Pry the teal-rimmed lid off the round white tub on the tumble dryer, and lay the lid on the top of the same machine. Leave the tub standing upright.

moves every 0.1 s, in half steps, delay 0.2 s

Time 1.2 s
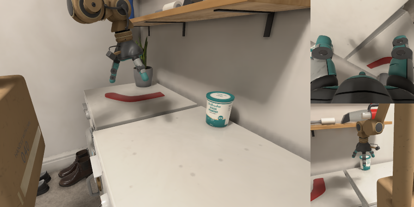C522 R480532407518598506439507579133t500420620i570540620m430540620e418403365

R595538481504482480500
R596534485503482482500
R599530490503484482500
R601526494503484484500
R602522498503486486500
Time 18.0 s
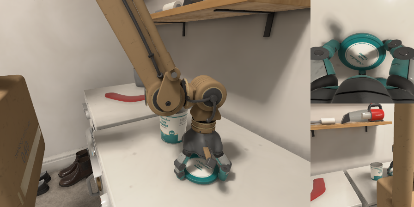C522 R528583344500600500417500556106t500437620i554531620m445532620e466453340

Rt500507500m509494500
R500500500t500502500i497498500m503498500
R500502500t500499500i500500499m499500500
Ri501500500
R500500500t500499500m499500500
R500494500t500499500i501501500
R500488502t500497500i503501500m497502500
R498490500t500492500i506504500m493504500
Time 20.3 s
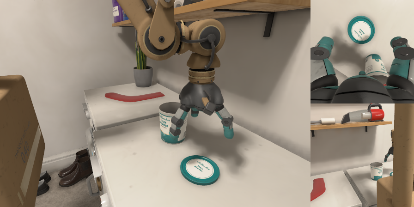C522 R526551350505600502417503556130t500425619i565538620m435538620e454428341

R466488599506500491500
R466504599506500491500
R469512592506500489500
R471512578506500489500
R479510557503500492500
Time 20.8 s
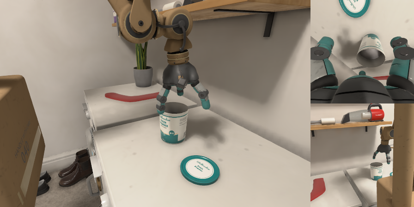C522 R518545374514599507418508557130t500425620i565538620m435538620e445419351

R487508536
R492504519
R496502509
hold
hold
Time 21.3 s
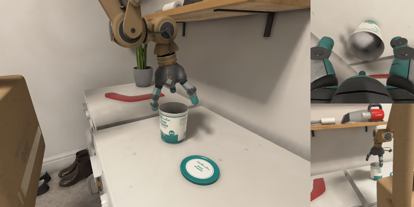C522 R514547386519598508418511557130t500425620i565538620m435538620e443420358

hold
R500524500t500504500i497498500m503498500
R498550500t500505500i496498500m504498500
R500560500t500505500m504498500
R500554500t500505500i497498500m504498500
R498538500t500505500i497498500m504498500
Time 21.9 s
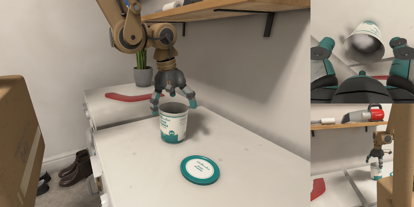C522 R513551386519598509418511557127t500426620i564537620m436537620e446424359

R498522500t500505500i497498500m504498500
Rt500505500i497498500m504498500
Rt500505500i496498500m504498500
Rt500505500m504498500
Rt500505500i496498500m504498500
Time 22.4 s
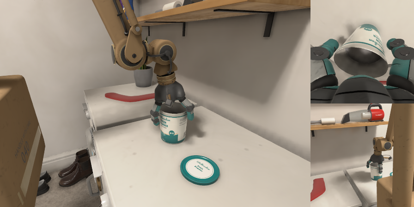C522 R513562386519598509418511557113t500435620i558534620m442533620e451431361

Rt500505500i496498500m504498500
R500500500t500499500i496498500m504498500
Rt500499500i496498500m504498500
Ri496498500m504498500
R500494500i496498500m499500500
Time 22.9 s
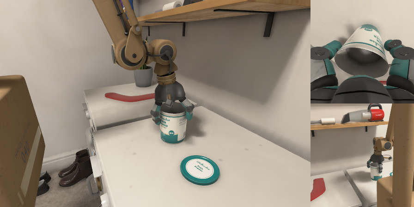C522 R513562386519598509418511557102t500440620i554531620m447531620e451431361

R500490500t500503500m504498500
R500486500t500511499i488493499m513492499
R500486500t500518499i479488497m522487497
R498490500t500519498i477486495m524486495
R498492498
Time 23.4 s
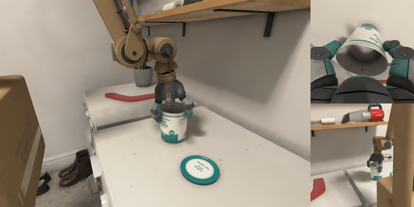C522 R514560386519598509418511557098t500440619i551529620m449529620e450430361

Rt500517498
hold
R502496502
R517492509
R535486519
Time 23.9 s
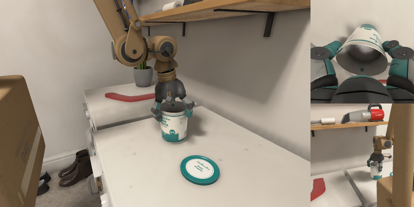C522 R514559386519598509418511557095t500442619i550529620m450529620e449429361

R559484531502500498500
R578486541
R585492544
R585496546500500498500
R585498546
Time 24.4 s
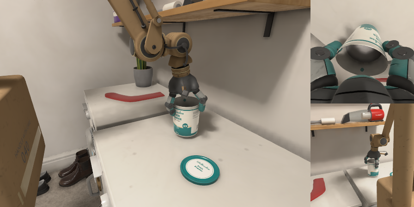C522 R528557394519598509419510557095t500442619i550529620m450529620e451432362

R583500544
R576502538501500496500
R565504534
R550504527
R537504519502500498500
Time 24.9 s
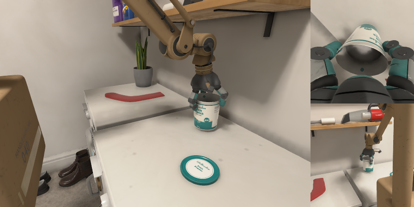C522 R550558405520598509419511557095t500442619i550529620m450529620e458448366

R523504510
R511502504
R502498500500500498500
R500498500i478488496m524487495
Ri478488496m524487495
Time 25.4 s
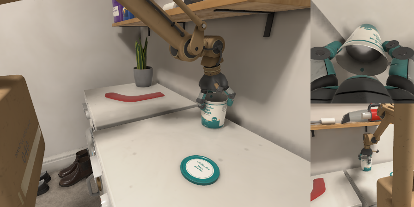C522 R558560409520597510419511557095t500442619i550529620m450529620e461458368

Ri477489496m524487495
R500500500t500513499i483491498m518490497
R504502503501500496500t500504500i494497500m506497500
R506502503t500499500i500500501m500500501
R507504505503500496500i500500501m499500500
R507504505503500494500i501500500
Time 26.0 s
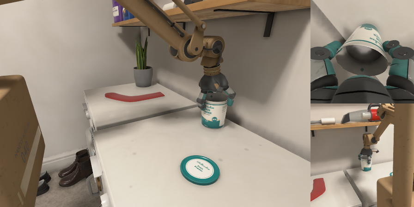C522 R558560409521597510419512557097t500441619i550529619m449529620e461458368

R504502503503500492500t500499500m500500499
Rt500497500i501501500m498501500
R500498500503500494500t500493500i505503500m494503500
R500496500503500494500t500490500i509505500m491505500
R498496498503500494500t500490500i513507499m490506500
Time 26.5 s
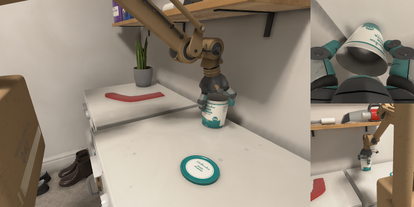C522 R559561410524596512419514557103t500438619i553531620m447531620e461459368

R498494498t500490500i511506499m490506500
R498488500503500492500t500491500i508505500m492505500
R494480499504500489500
R489472494507500485500
R483466491507500485500
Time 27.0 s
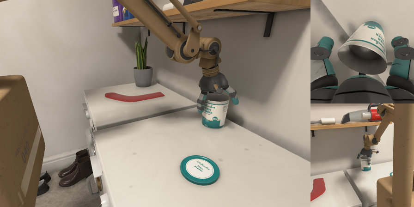C522 R559559410530594515420517558133t500423620i568539619m433539620e460455368

R472464485506500487500
R457466480506500491500
R436470470503500496500
R420474461500500502500
R410478457497500508500
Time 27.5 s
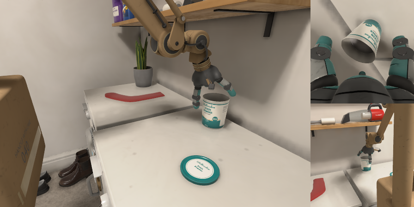C522 R551551406541589520422522559133t500421619i568539620m432539620e455441365

R406480456494500513500
R408480457491500517500
R414478458491500517500
R429480465493500517500
R444484473493500515500
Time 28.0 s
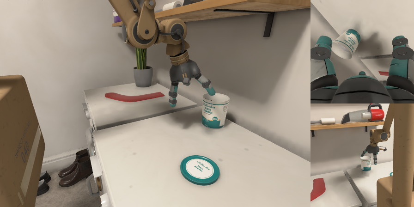C522 R527545395533593515421518558133t500421619i568539620m432539620e446424361

R470490486
hold
R500500500
R500500500500500502500
hold
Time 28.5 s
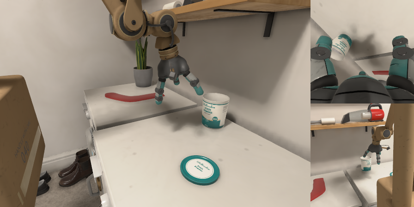C522 R518542390526596512420514558133t500421619i568539620m432539620e441417358

hold
hold
hold
hold
hold
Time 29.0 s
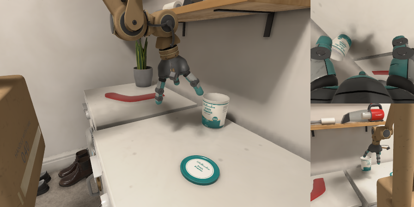C522 R518542390525596512419514558133t500421619i568539620m432539620e441417358

hold
hold
hold
hold
hold
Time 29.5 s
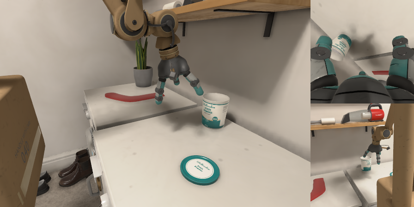C522 R518542390525596512419514558133t500421619i568539620m432539620e441418358

done
